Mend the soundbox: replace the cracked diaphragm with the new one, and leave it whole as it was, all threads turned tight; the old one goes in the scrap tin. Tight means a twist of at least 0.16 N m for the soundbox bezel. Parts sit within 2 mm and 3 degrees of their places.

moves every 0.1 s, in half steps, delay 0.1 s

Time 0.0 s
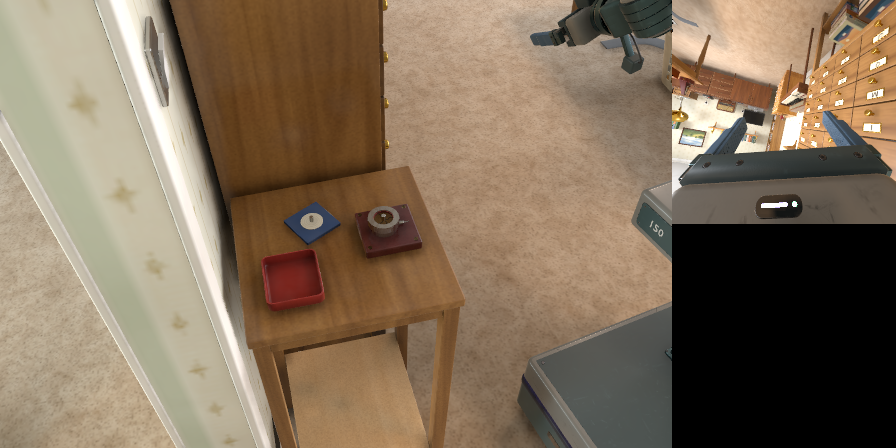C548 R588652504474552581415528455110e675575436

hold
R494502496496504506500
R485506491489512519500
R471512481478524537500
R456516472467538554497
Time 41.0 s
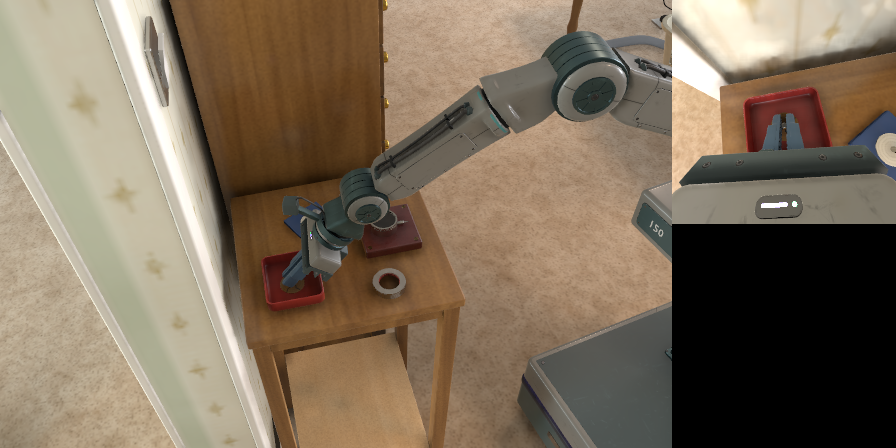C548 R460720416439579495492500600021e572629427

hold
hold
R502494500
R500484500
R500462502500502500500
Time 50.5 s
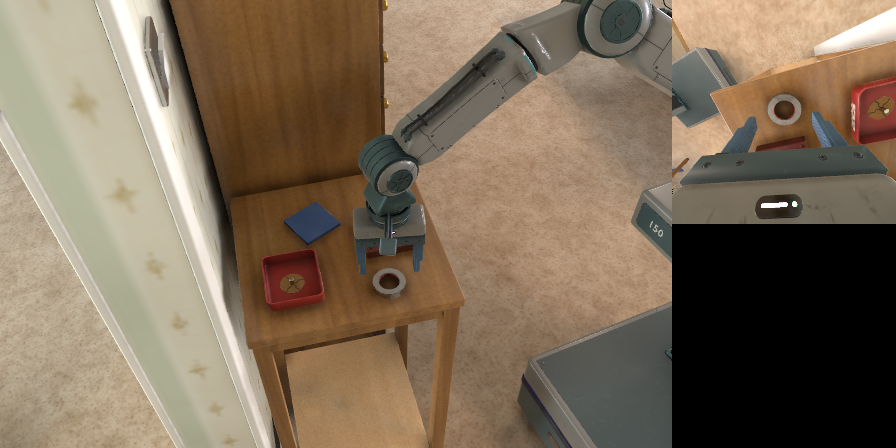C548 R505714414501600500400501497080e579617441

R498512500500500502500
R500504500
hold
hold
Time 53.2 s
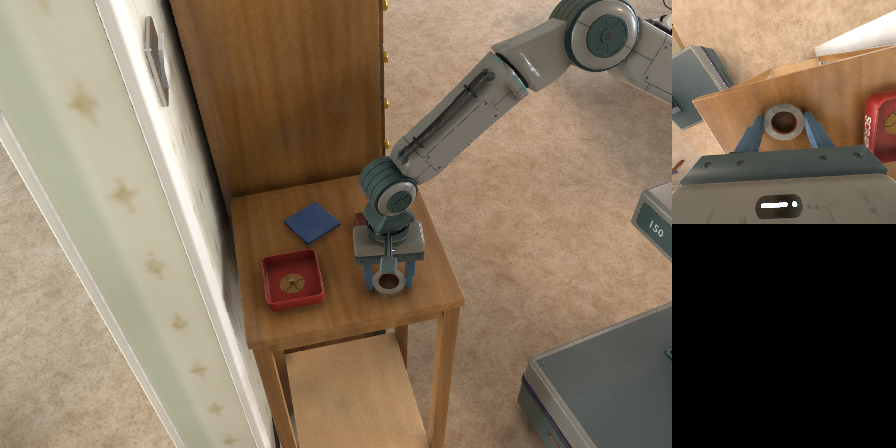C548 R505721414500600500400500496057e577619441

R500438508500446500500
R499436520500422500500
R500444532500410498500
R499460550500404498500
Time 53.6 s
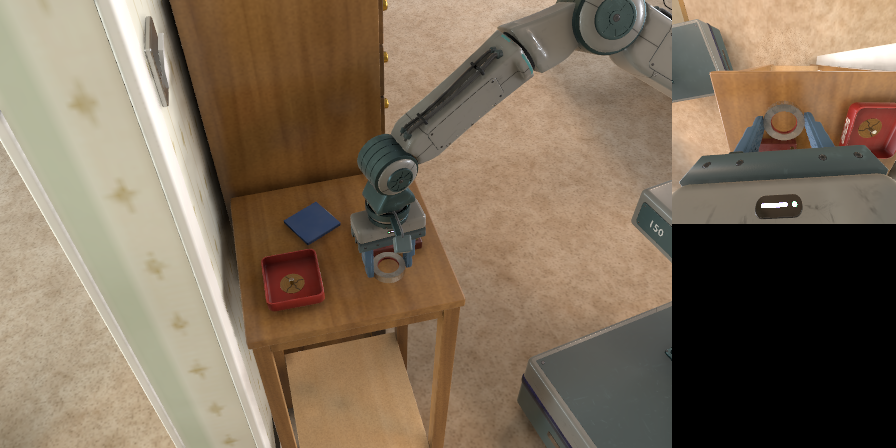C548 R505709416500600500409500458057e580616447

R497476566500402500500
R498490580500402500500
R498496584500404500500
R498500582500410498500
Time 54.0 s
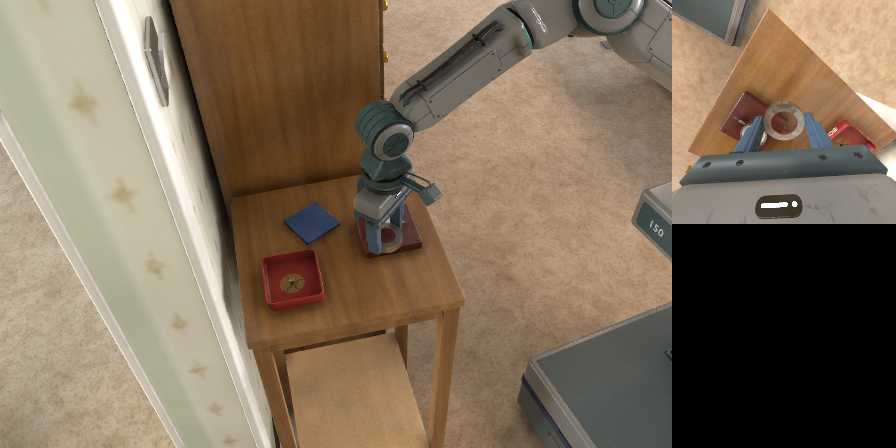C548 R504705430500600500456500410057e583617459

R498502574500420500500
R499506554500440500500
R500512534500460500500
R501516514500480500500
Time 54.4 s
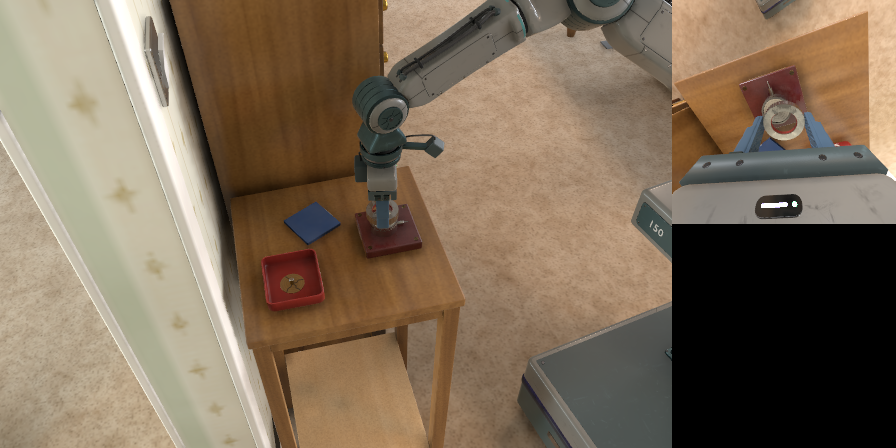C548 R504706443500600500504500400057e584620467

R500514506
R500508502
hold
hold
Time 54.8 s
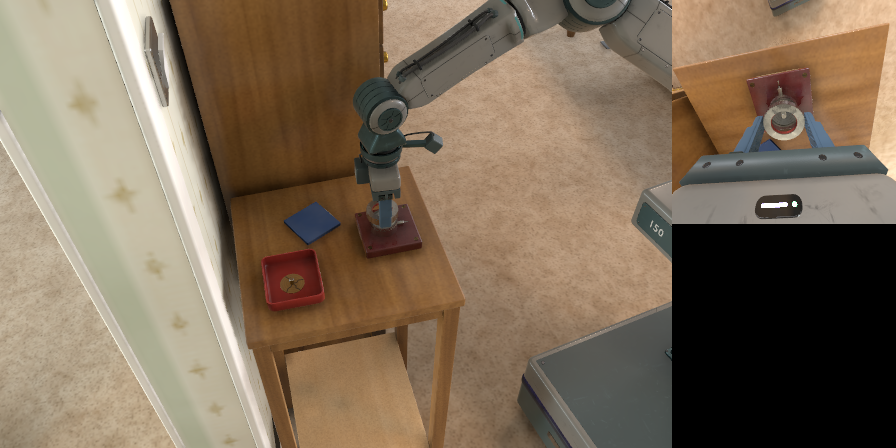C548 R503708444500600500510500400057e584621468

hold
hold
R502506500
R504512500
R504516500
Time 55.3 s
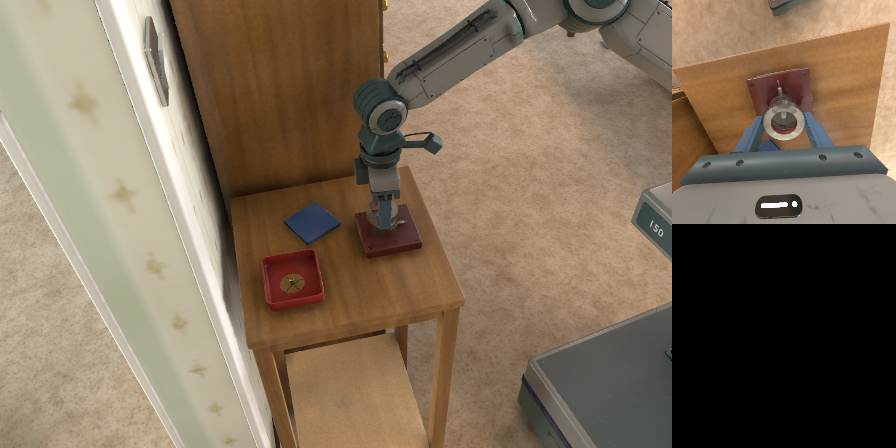C548 R504709444500600500509500400057e584621468

R502514500
R502512500
R500508500
R500504500
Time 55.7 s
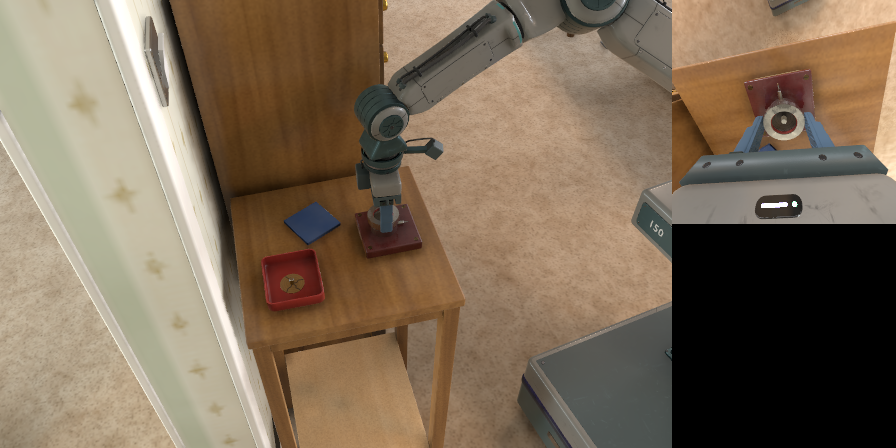C548 R504712444500600500509500400057e583622468

hold
hold
hold
R500502500
R500506500500504500500
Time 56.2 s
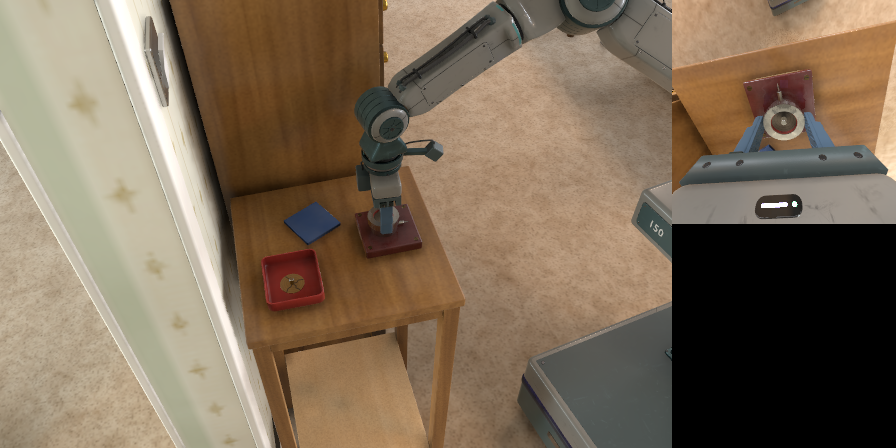C548 R504712444500600500509500400057e583622468

R500506500500522500500e498506502
R500502500500548500500
R500502500500580500500
R500502500500604500500
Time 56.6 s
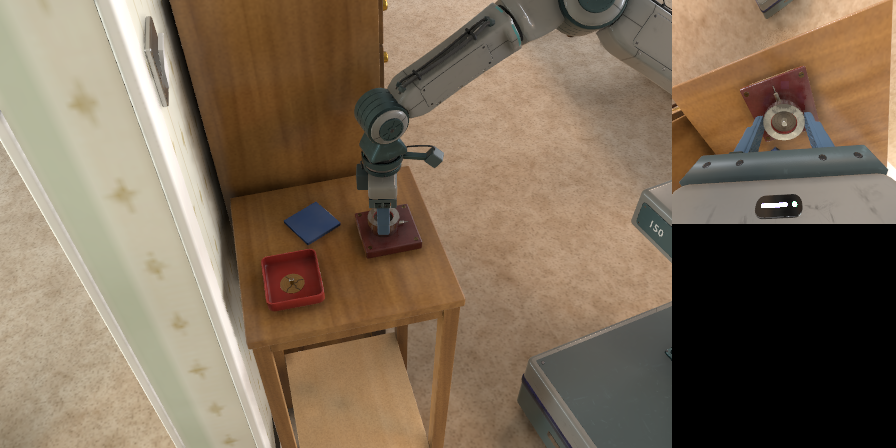C548 R504713444500600500479500402057e583622467

R500502500500616500500
R500502500500618500500
R500502500500620500500
R500502500500620502500
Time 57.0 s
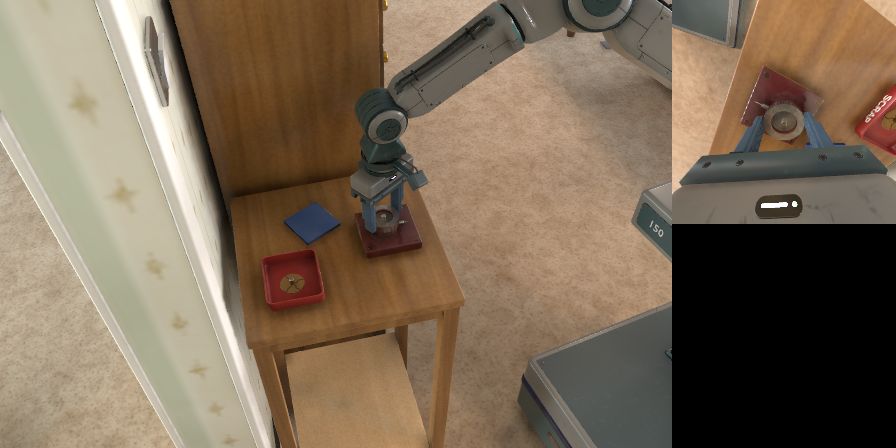C548 R504713444500600500415500448057e583618461

R500502500500620502500
R500502500500618500500
R500502500500618500500
R500502500502620500500
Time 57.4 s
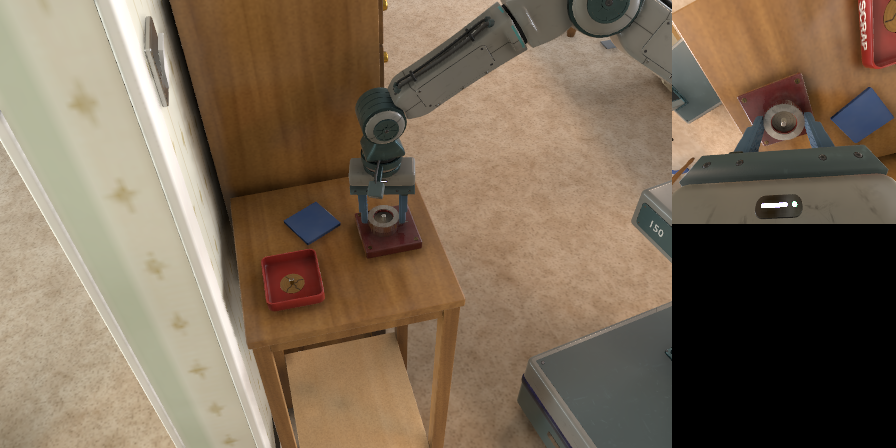C548 R504713444500600499404500527057e582615454

R500502500502620500500e498490470
R500502500502620500500
R500502500500618502500
R500502500502618502500
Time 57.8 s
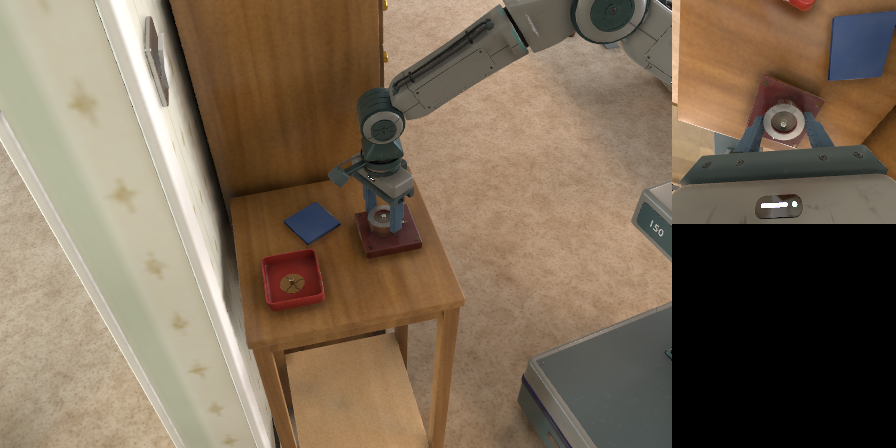C548 R504713444500600499455501589057e582614448

R500500500502618500500
R500500500502620500500
R500500500502620500500
R500500498502620500500
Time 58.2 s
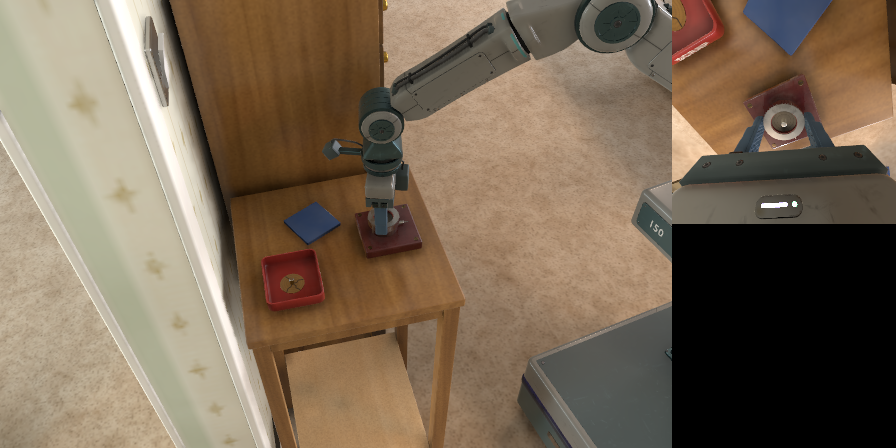C548 R504713444500600499535501594057e581613441

R500500498502618500500
R500500498502618500500
R500500498500620500500
R498500498500620500500
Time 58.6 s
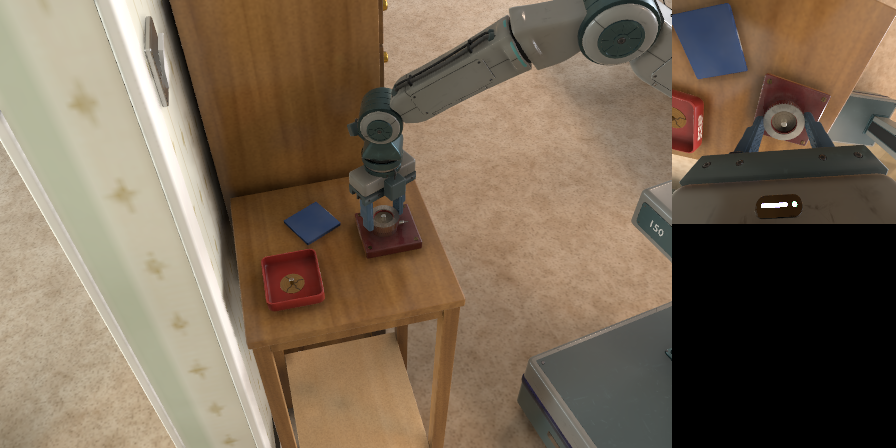C548 R504713444500600500593500538057e581613433

R498500498500618500500e494508470
R498500498500618500500
R498500498500620500500
R498500498500620500500
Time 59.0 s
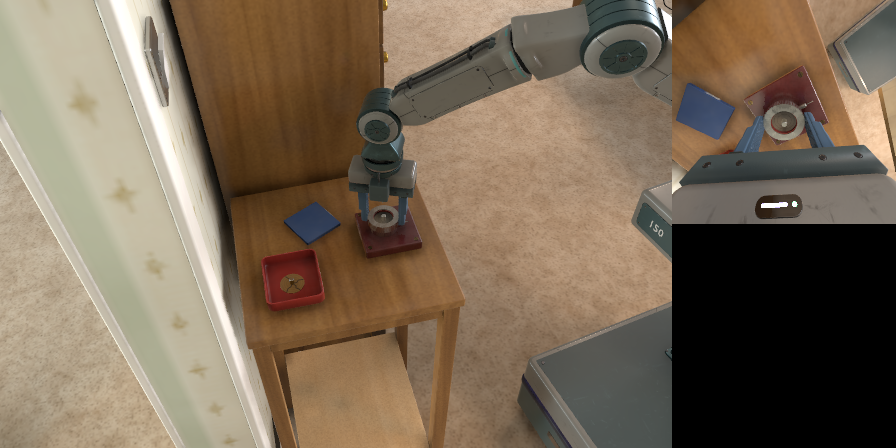C548 R504713444500600500591500458057e580614427

R498500498500618500500
R496500498500618500500
R496500498500620500500
R496500498500616500500
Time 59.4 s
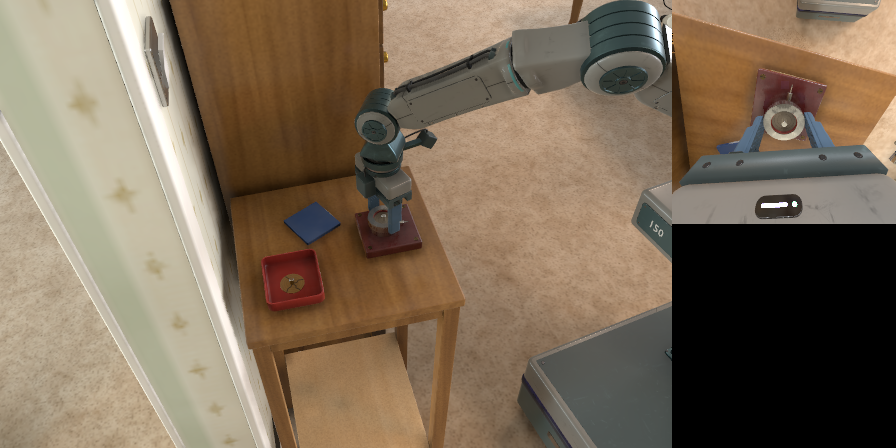C548 R504713444501600500530500405057e579617420

R496500498500596502500
R496500498500570502500
R496500498500540502500
hold
